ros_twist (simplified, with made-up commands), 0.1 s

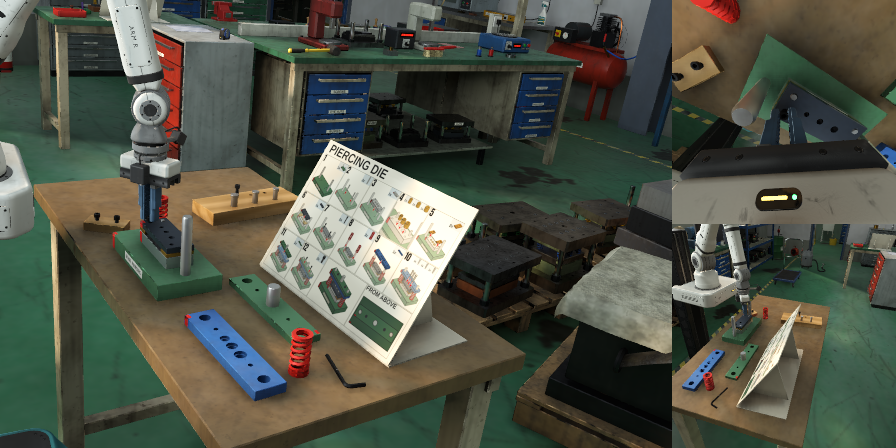R 385 -89 95, 1 0 -100, 66 -75 0, 11. Base. Camera 40 -1427 652, 47 80 -37, 88 -46 11

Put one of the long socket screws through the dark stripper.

twist: {linear: {x: 0.000, y: 0.000, z: 0.000}, angular: {x: 0.02, y: -0.02, z: -2.19}}
gripper: {position: 0.000}
cmd_vel: {linear: {x: 0.000, y: 0.000}, angular: {z: 0.00}}
